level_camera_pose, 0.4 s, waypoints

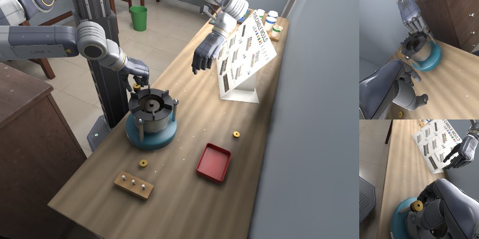R -109 478 533, 0 100 -1, 80 0 60, 20, tips 15 23 124, 15 71 125, 7 44 73, -10 40 64, -21 40 56. L 124 457 636, 0 100 0, 66 0 75, 21, tips 15 -22 124, 15 -72 125, 6 -44 74, -10 -40 66, -21 -39 59. Base. Camera 649, 8 77 63, 100 -10 0
R473620383500600499580500560020t500500500i500500500m500500500r500500500l500500500 L531614409500600500566500575021t500500500i500500500m500500500r500500500l500500500 B500500500

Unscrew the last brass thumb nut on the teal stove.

R473620384499600500600501504020m499500502r500500501l500500502 L531614409500600500566500575020l501500500
